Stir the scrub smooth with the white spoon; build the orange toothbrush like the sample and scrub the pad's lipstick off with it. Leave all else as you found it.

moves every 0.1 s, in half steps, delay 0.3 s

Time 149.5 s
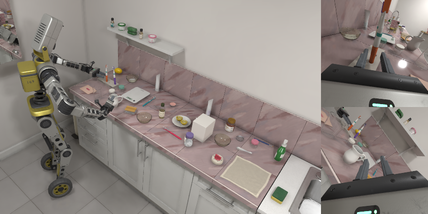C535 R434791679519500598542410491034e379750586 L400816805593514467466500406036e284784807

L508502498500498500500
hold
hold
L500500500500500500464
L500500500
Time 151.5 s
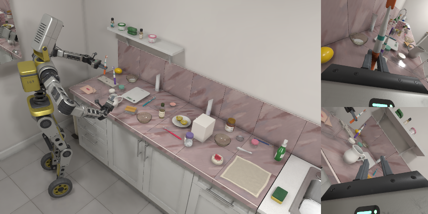C535 R434791679519499598542410491034e379750586 L399799819592529475476491403016e281762816

L479488551497470524500e500430508
Re502500500 L481490549497468522500e506424504
L481490547497468520500e510426499
L483492545497468520500e518432497
L482492541499466518500e518432493
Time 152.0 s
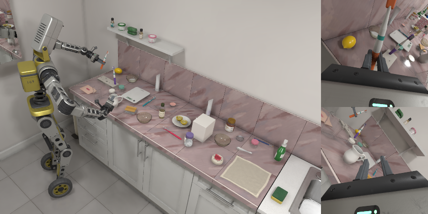C535 R434791679519500598542410491034e379750586 L393796834586550496503485401016e280744819

L480492539499466518500e520444493
L480492539497466516500e514462493
L482492539497464516500e510486497
L484492537497464516500e506502500
L482492537497464514500e508508502
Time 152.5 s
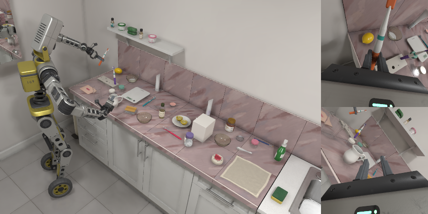C535 R434791679519499598542410491034e379750586 L388794845574564519535487407016e284729817

L482494533497466514500e510510501
L482492531497466514500e512510501
L482492531497464514500e518512501
L484492531497464514500e526512500
L484494527497466512500e530500498
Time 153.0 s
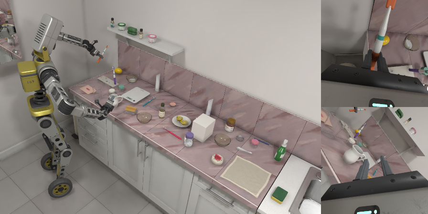C535 R434791679519500598542410491034e379750586 L383792854555574538564492424016e286731817

L483494523497470510500
L487492519497476510500
L493496512498486506500
L498498504
hold
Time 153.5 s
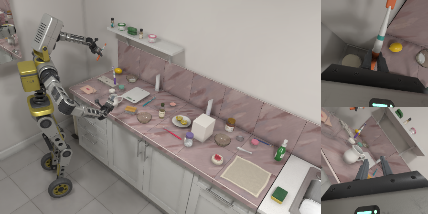C535 R434791679519499598542410491034e379750586 L379790862532581549585498447016e293730817

hold
L500500500500500500500
hold
hold
hold
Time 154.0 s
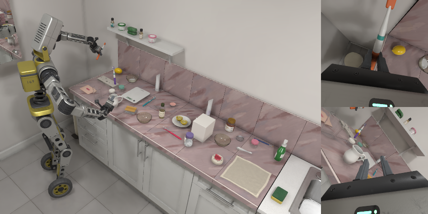C535 R434791679519500598542410491034e379750586 L378789863529582550587499451016e294730817

B500500495
B500500485
B500500471
R500500498 L504500498 B500500458
R500500496 B500500446
